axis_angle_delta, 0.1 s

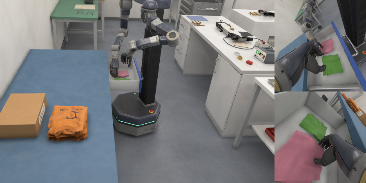R 272 60 676, 2 3 -100, 43 90 4, 53, tips 15 12 124, 21 81 125, 4 80 125, -13 80 122, -27 82 110. L 244 227 852, -1 -4 -100, 12 99 -4, 44, tips 15 -17 124, 21 -76 125, 4 -76 126, -13 -77 122, -27 -79 109. Base. Camera 1090 1897 1727, -43 -74 -52, -89 46 7

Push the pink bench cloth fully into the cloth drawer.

right position: 0.0 0.0 -0.1; gripper: 3.9; thumb: 0.0 1.4 -0.1; index: -0.1 -0.5 -0.1; middle: 0.0 -0.4 -0.1; ring: 0.0 -0.4 0.0; little: 0.0 -0.4 0.0
left position: 0.0 0.0 0.0; gripper: 4.4; thumb: 0.0 0.0 0.0; index: 0.0 0.0 0.0; middle: 0.0 0.0 0.0; ring: 0.0 0.0 0.0; little: 0.0 0.0 0.0
base: 0.0 0.0 0.0
